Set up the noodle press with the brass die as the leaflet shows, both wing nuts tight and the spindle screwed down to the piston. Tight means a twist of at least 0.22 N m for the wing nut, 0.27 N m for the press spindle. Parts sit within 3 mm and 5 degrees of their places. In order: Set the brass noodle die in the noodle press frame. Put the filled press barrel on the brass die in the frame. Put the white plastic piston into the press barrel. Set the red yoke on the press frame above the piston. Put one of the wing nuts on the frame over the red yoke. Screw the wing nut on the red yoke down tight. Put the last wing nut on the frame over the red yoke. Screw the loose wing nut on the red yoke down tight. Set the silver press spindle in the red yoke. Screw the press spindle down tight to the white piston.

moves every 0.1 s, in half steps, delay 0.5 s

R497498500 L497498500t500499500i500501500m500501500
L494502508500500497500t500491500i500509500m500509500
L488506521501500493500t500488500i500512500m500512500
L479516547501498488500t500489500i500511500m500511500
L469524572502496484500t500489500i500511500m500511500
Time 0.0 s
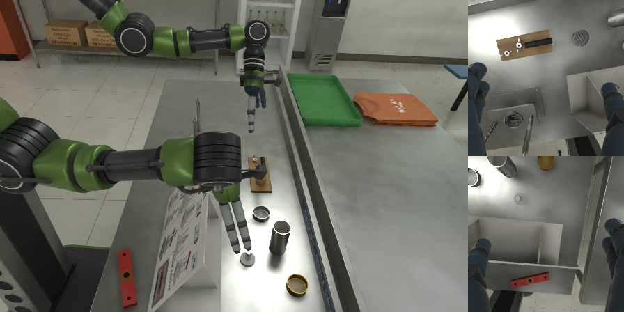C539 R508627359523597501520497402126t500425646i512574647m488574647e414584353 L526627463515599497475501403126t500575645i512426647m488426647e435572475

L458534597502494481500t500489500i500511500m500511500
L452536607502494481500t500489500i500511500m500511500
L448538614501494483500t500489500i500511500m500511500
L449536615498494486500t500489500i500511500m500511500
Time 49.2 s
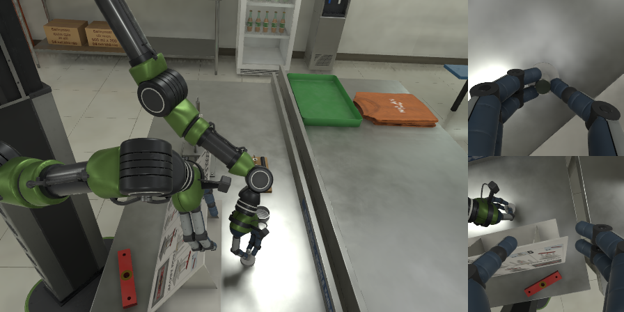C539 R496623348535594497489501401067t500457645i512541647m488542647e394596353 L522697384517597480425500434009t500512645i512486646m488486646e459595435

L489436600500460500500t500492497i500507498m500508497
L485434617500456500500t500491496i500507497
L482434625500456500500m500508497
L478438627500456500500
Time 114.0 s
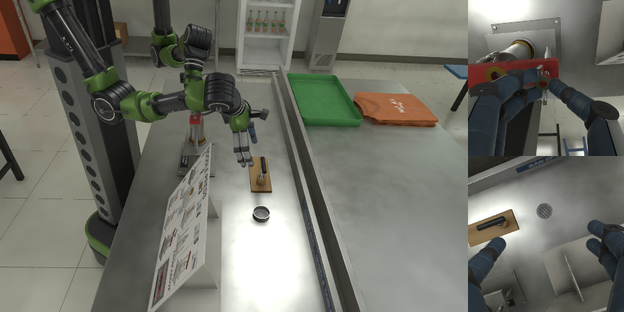C539 R521636430534594492476500403094t500444646i512555647m488555647e422612448 L475638484501600504484504401006t500511645i512486646m488490646e437621565

L497508500
L497510500500504500500
L497506500500518500500
L499504502500532500500
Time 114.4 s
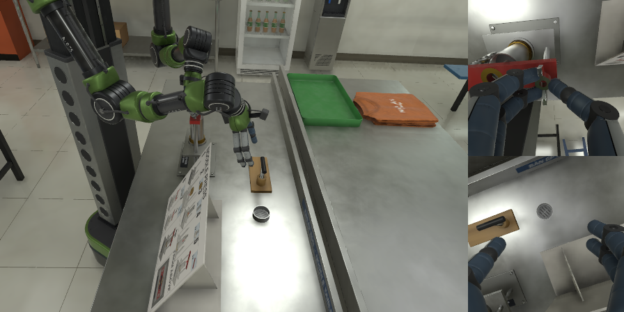C539 R521636430534594492476500403094t500444646i512555647m488555647e422612448 L475640484501600503484504401006t500511645i512486646m488490646e436621565

L499500502500544500500
L499500502500548500500
L499500502500550500500
L499500502499550502500
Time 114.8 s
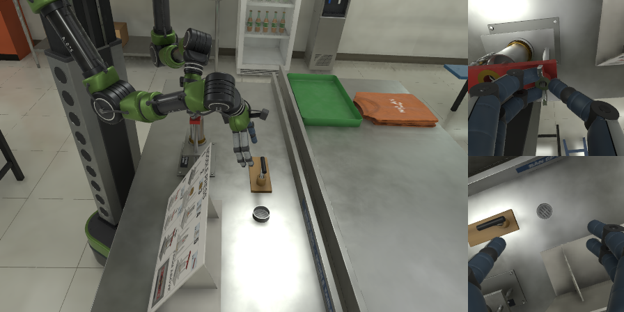C539 R521636430534594492476500403094t500444646i512555647m488555647e422612448 L474641484501600503481503402006t500511645i512486646m488491646e436621566

L499500502499550502500
L499500502500548500500
L499494502500534500500
L499490502
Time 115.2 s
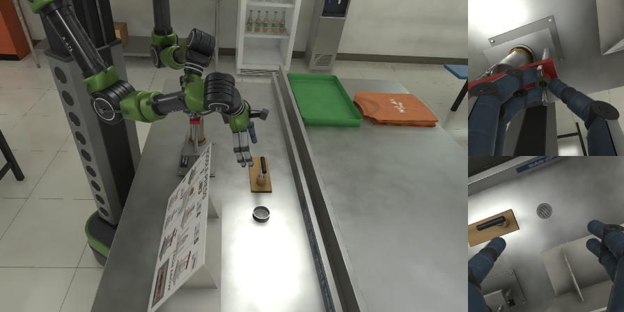C539 R521636430534594492476500403094t500444646i512555647m488555647e422612448 L474641484502600503456504410006t500511645i512486646m488491646e438621563

hold
L500490500500502500500
hold
hold
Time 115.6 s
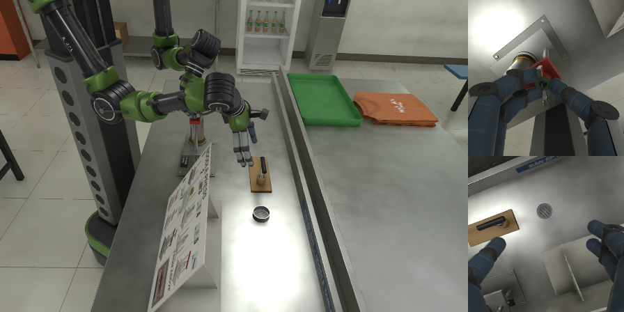C539 R521636430534594492476500403094t500444646i512555647m488555647e422612448 L474641484502600502434503425006t500511645i512486646m488491646e440621560

Li500513494m500505498
hold
L500494500t500495498i500507498m500503499
L500498500t500499500i500500501m500501500
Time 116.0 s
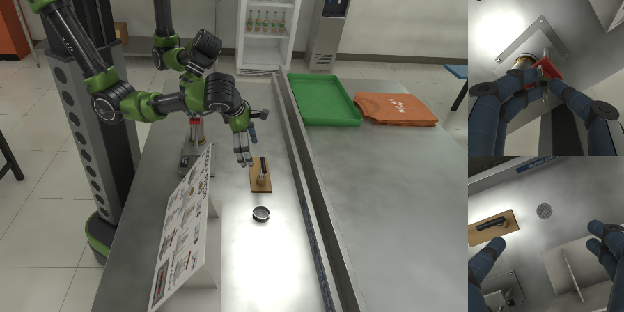C539 R521636430534594492476500403094t500444646i512555647m488555647e422612448 L474641484502600503432503427006t500512645i512486646m488491646e440622559

L500500500t500501500i500498500m500499500
Lt500503500i500497500m500497500
L499500502498500496500t500504499i500496499m500496499
L502498504493500490500t500509500i500492500m500490500
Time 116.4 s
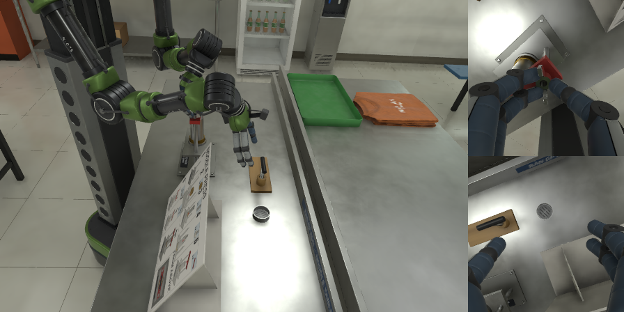C539 R521636430534594492476500403094t500444646i512555647m488555647e422612448 L474641484502600503432503427006t500512645i512486646m488491646e440621559

L504496508489500484500t500516500i500484500m500481500
L504494511488500483500t500516500m500480500
L503492512486500482500i500492500m500487501
L503494512486500482500i500497500
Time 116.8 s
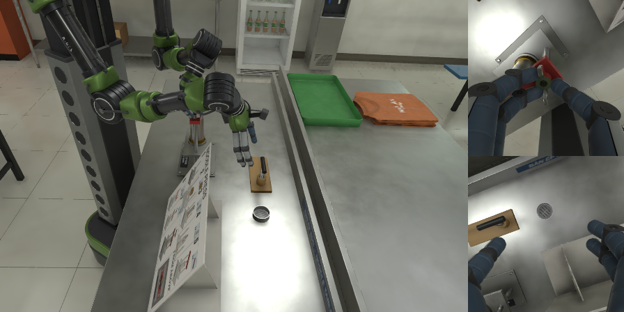C539 R521636430534594492476500403094t500444646i512555647m488555647e422612448 L474641484502600502432503427012t500515645i512483646m488488646e440621559

L504494511486500482500
L505494509486500482500
L499494517489500484500
L491496531
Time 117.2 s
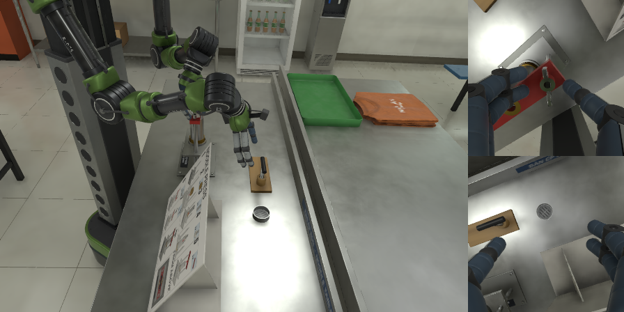C539 R521636430534594492476500403094t500444646i512555647m488555647e422612448 L476640485512599496432505427045t500531645i512469647m488469646e436621565

L491498544
L504498551
L523500543
L541500529
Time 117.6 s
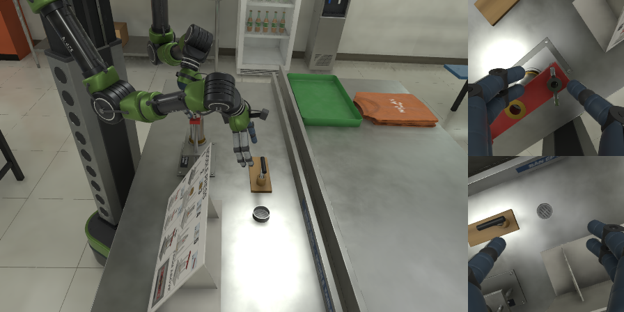C539 R521636430534594492476500403094t500444646i512555647m488555647e422612448 L477639487522597488433506426048t500533645i512468647m488468647e432620571

L549500505500498500500t500496500
L547500481501494498500
L533500460t500495500
L510500447501492498500
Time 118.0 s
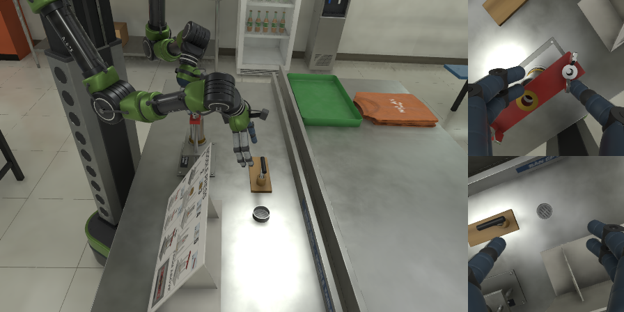C539 R521636430534594492476500403094t500444646i512555647m488555647e422612448 L477639494524596487433506426051t500536646i512468647m488468647e426619576

L484498449500492500500
L459500461t500502500
L445500483498494499500t500504500
L441500508498494499500t500505501
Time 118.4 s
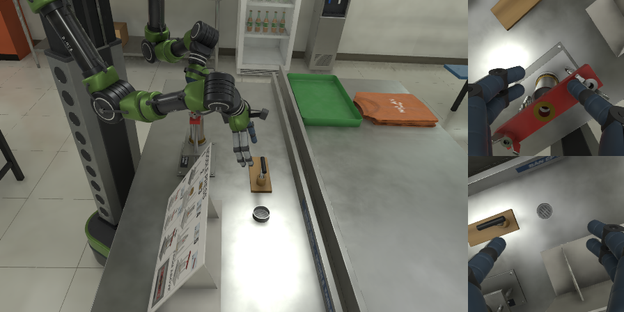C539 R521636430534594492476500403094t500444646i512555647m488555647e422612448 L485639493524596488434507425047t500531645i512468647m488468647e429620570

L451500531500494500500t500505501
L471500548500494500500t500504501
L496500555500494500500t500503500
L519500550500494500500
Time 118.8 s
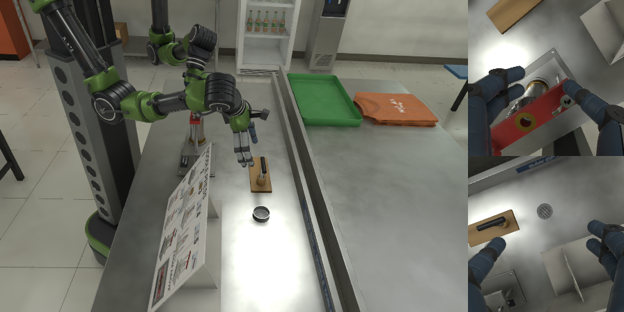C539 R521636430534594492476500403094t500444646i512555647m488555647e422612448 L481639486524596489437507423044t500529645i512468647m488468647e433620570

L537500534500494500500t500499499
L550500511500494500500t500496499
L548500487500494500500t500494499
L542498462500492497500t500494500
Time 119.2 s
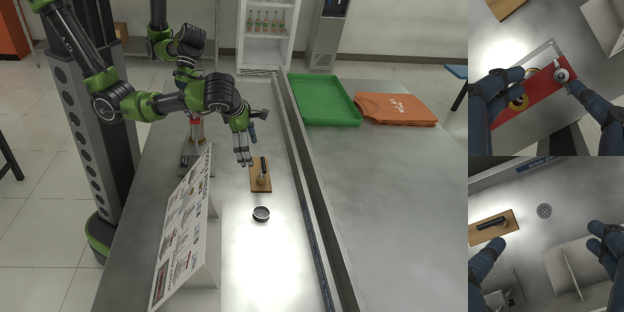C539 R521636430534594492476500403094t500444646i512555647m488555647e422612448 L475639492525596489440507420051t500536646i512468647m488468647e428618578

L519500449501492498500t500497500
L492500445501492498500
L466498456498492499500
L447500477498492499500t500503501
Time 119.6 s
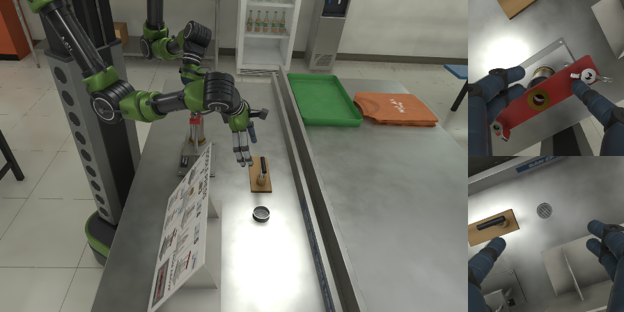C539 R521636430534594492476500403094t500444646i512555647m488555647e422612448 L481639496525596490442506418050t500535645i512468647m488468647e426619575

L440500502498494499500t500504501
L446500527500494500500t500504501
L466500544500494500500t500504500
L488500554500494500500t500502500
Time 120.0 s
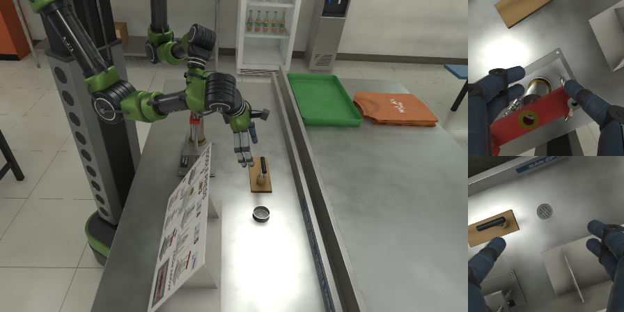C539 R521637430534594492476500403094t500444646i512555647m488555647e422612448 L483639488526596492446507416045t500529645i512468647m488468647e432620571

L514500551500494500500
L535500540500494500500t500498500
L548500517500494500500t500496500
L552500492500494500500
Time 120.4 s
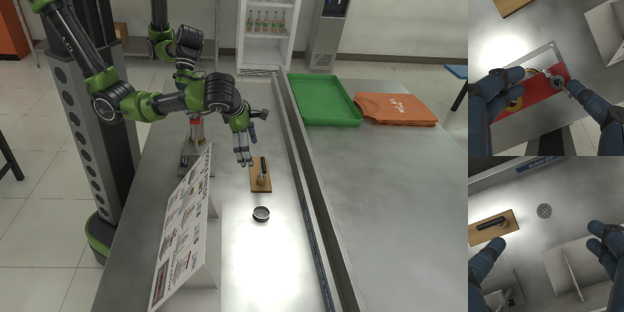C539 R521636430534594492476500403094t500444646i512555647m488555647e422612448 L474639490526596492450507414050t500535646i512468647m488468647e429619578

L540500468500492500500t500495499
L521498453
L503498454501494498500
hold
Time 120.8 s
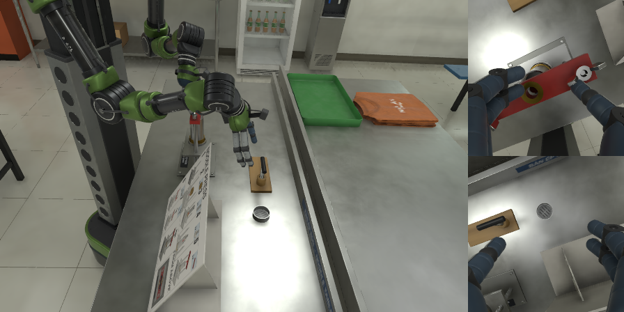C539 R521636430534594492476500403094t500444646i512555647m488555647e422612448 L478640497526596493453507412052t500537646i512468647m488468647e424617580

Lt500503501
Lt500504501
Lt500505501
hold
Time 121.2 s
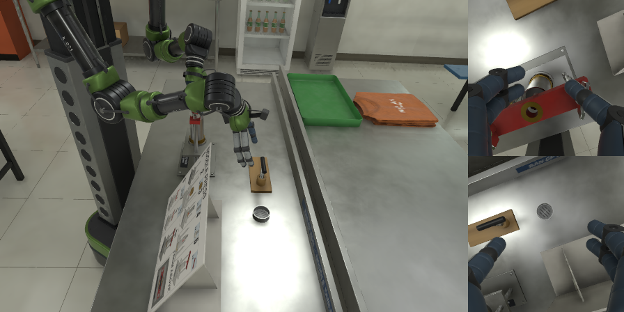C539 R521636430534594492476500403094t500444646i512555647m488555647e422611448 L483640491526596494456507411044t500529645i512468647m488468647e429620574

L497500498t500505501
hold
L492500497t500505501
L480500490500498500500
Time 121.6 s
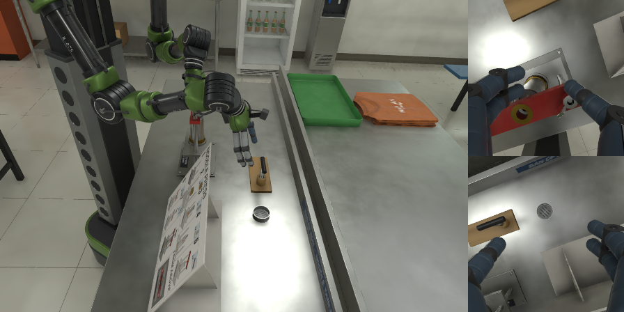C539 R521636430534594492476500403094t500444646i512555647m488555647e422612448 L483639490527596495457507410045t500530645i512468647m488468647e431620573

L465500483500496500500t500504500
L452500491500496500500t500504500
L447500507
L457500530
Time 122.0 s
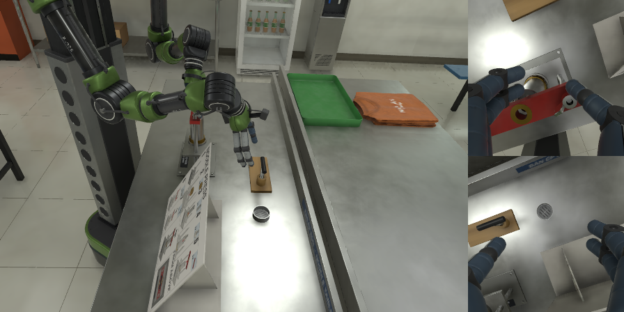C539 R521636430534594492476500403094t500444646i512555647m488555647e422612448 L483640489526596495457507410047t500532646i512468647m488468647e431620573

L473500548t500500499
L500500553
L521500549t500497500
L542500530t500495500
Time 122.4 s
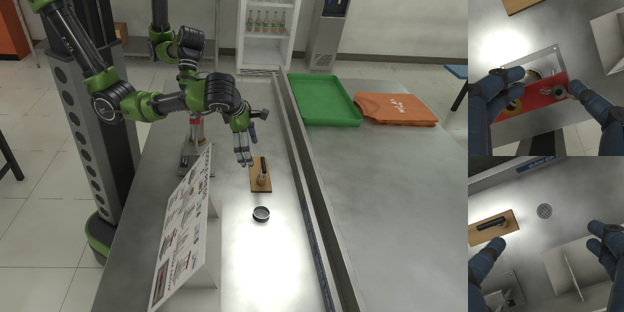C539 R521636430534594492476500403094t500444646i512555647m488555647e422612448 L476640488527596495459507409051t500536646i512468647m488468647e431619576

L551500509t500494500
L550500481t500493500
L541500461
L516500447t500497500
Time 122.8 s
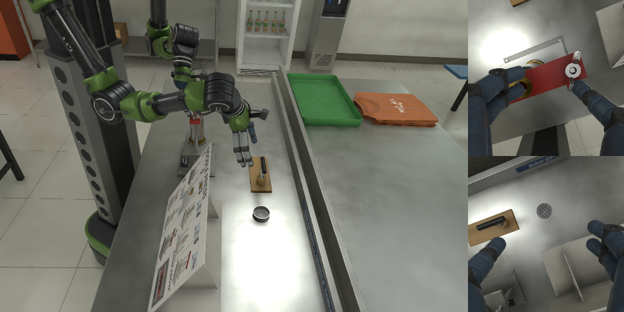C539 R521636430534594492476500403094t500444646i512555647m488555647e422612448 L475640495527596495459507409054t500539645i512468647m488468647e426617583

L490498447
L465498458t500502500
L449498478t500504500
L446500504t500506500
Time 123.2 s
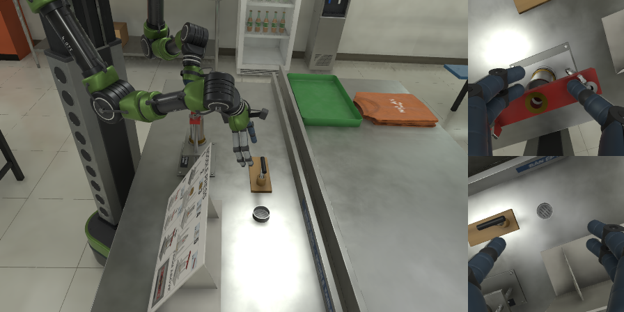C539 R521636430534594492476500403094t500444646i512555647m488555647e422611448 L482640495526596495458507409046t500531645i512468647m488468647e427619576

L453500525
L469500534t500504500
L486500535
L498500532
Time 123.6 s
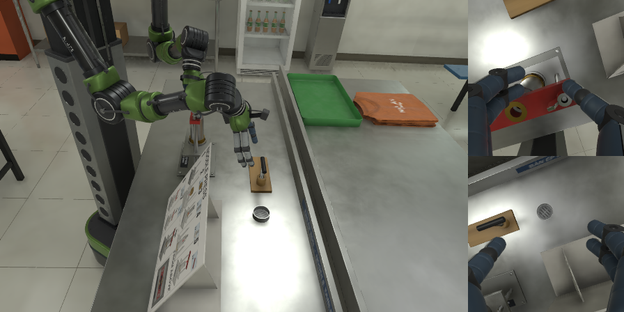C539 R521636430534594492476500403094t500444646i512555647m488555647e422612448 L479640487526596495459507409044t500529645i512468647m488468647e432620574

L506500528500500500500
L513500525t500497500
L517500523t500494500
L524500521t500491500
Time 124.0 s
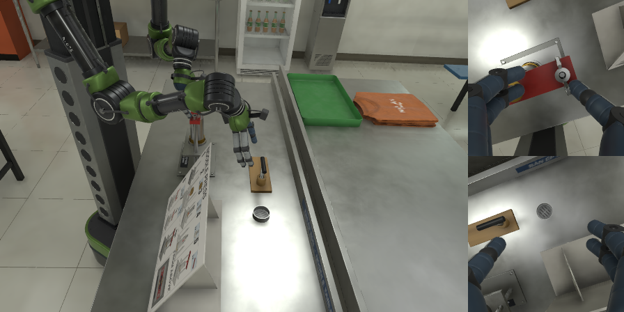C539 R521636430534594492476500403094t500444646i512555647m488555647e422612448 L473640491527596495459507409051t500536645i512468647m488468647e429618581

L528500516t500488500
Lt500485499
L521502509t500482499
Lt500479498
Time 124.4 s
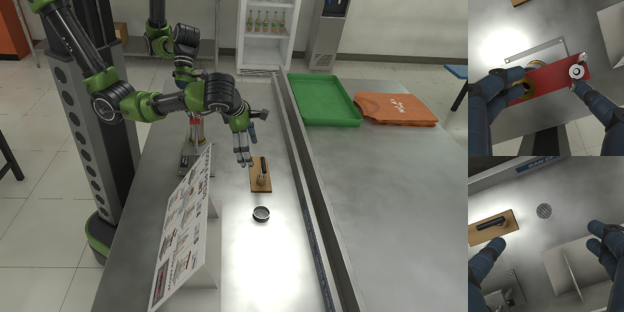C539 R521636429534594492476500403094t500444646i512555647m488555647e422612448 L475640495526596495458506409057t500542646i512468647m488468647e426617583

Lt500477498
L518502506t500474497
Lt500472496
Lt500471495
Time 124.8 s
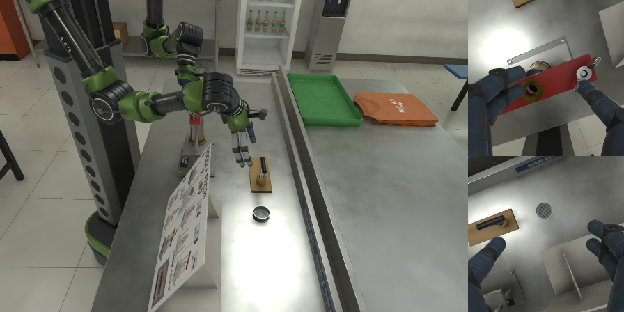C539 R520636429534594492476500403094t500444646i512555647m488555647e422611448 L476640496526597494457506410060t500545646i512468647m488468647e425617581

Lt500469494
Lt500468494
Lt500467493
Lt500466492
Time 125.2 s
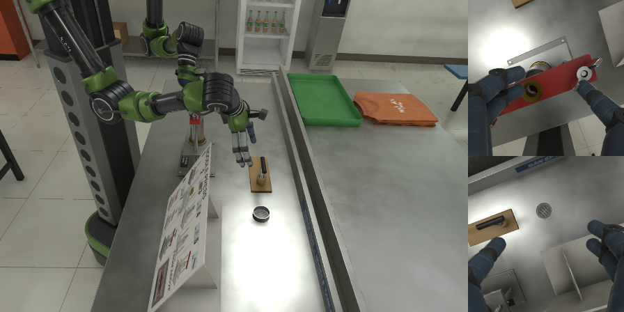C539 R520636429534594492476500403094t500444646i512555647m488555647e422611448 L476640496525597494456506410059t500544646i512468647m488468647e425617581

Lt500465492
Lt500464491
hold
Lt500464490
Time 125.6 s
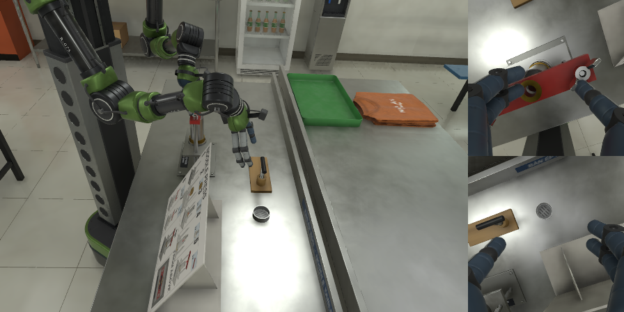C539 R520636429534594492476500403094t500444646i512555647m488555647e422611448 L476640496525597494456506410057t500542646i512468647m488468647e425617581

Lt500464490
Lt500463489
hold
hold
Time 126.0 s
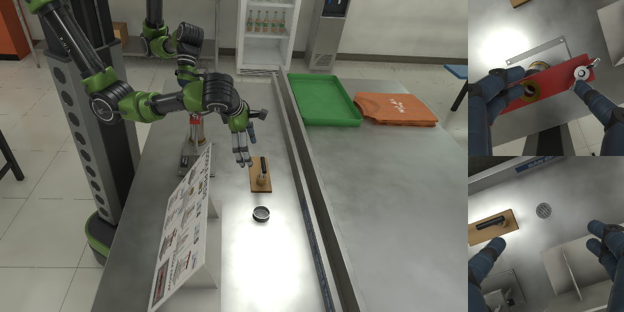C539 R520636429534594492476500403094t500444646i512555647m488555647e422611448 L476640495525597494456506411055t500540646i512468647m488468647e425617581

hold
hold
Lt500464490
hold
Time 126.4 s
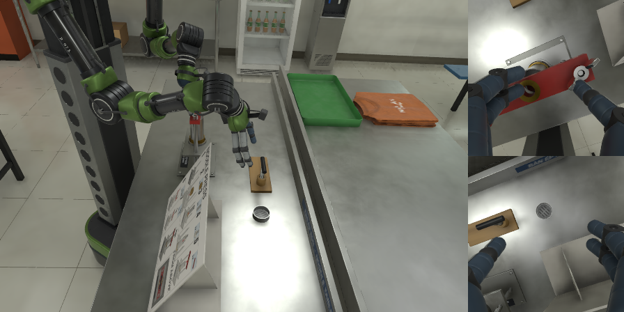C539 R520636429534594492476500403094t500444646i512555647m488555647e422611448 L476640495525597494456506411055t500540646i512468647m488468647e425617581

hold
hold
hold
hold
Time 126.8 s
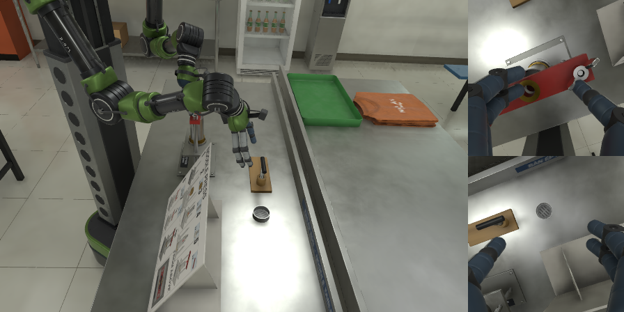C539 R520636429534594492476500403094t500444646i512555647m488555647e422611448 L476640495525597494456505411054t500539646i512468647m488468647e425617581

hold
hold
hold
hold
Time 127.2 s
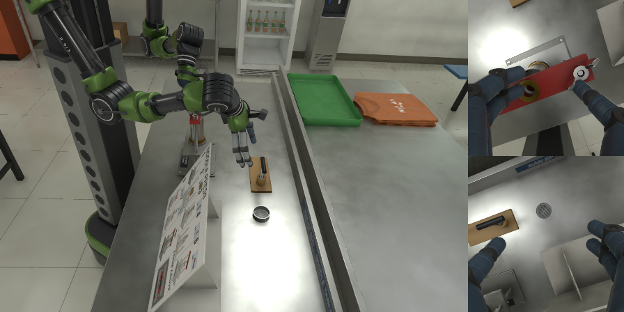C539 R520636429534594492476500403094t500444646i512555647m488555647e422611448 L476640495525597494456505411055t500539646i512468647m488468647e425617581

hold
hold
hold
hold
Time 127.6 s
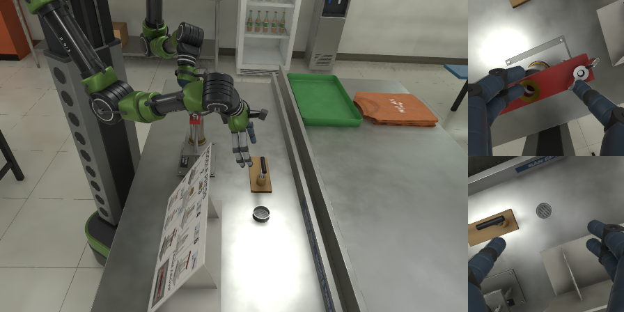C539 R520636429534594492476500403094t500444646i512555647m488555647e422611448 L476640495525597494456505411055t500539646i512468647m488468647e425617581

hold
L523500516
L525500517
L527500518
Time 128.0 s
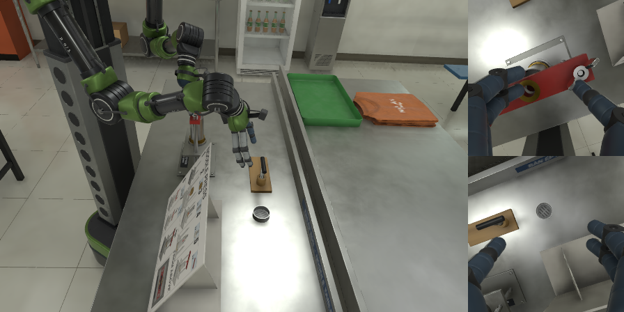C539 R520636429534594492476500403094t500444646i512555647m488555647e422611448 L476640495525597494456505411055t500539646i512468647m488468647e425617581

hold
hold
hold
hold
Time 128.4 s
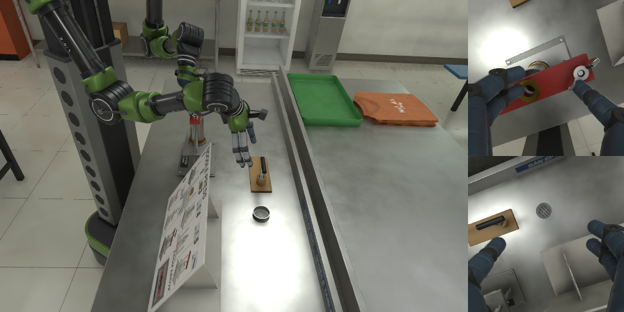C539 R520636429534594492476500403094t500444646i512555647m488555647e422611448 L476640495525597494455505411055t500540646i512468647m488468647e425617581

hold
hold
hold
hold
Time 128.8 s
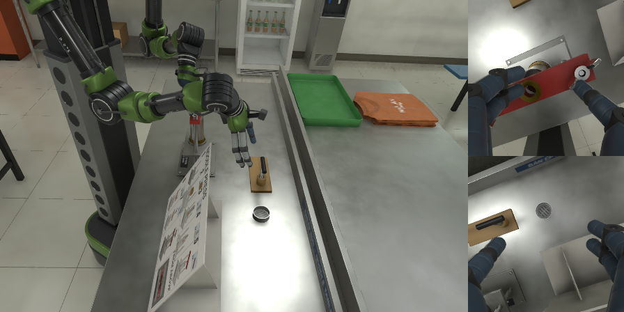C539 R520636429534594492476500403094t500444646i512555647m488555647e422611448 L476640496524597494455505411056t500541646i512468647m488468647e424617581

hold
hold
hold
hold
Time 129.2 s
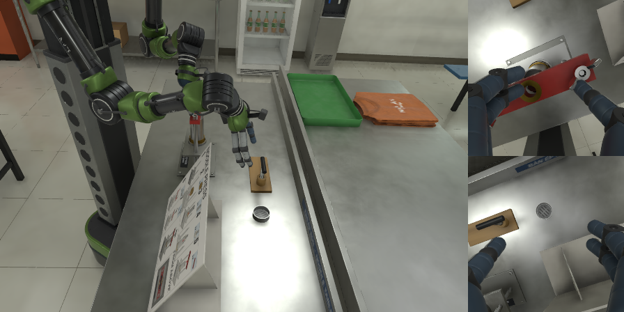C539 R520636429534594492476500403094t500444646i512555647m488555647e422611448 L476640496524597494455505411056t500541646i512468647m488468647e424617581

hold
hold
hold
hold
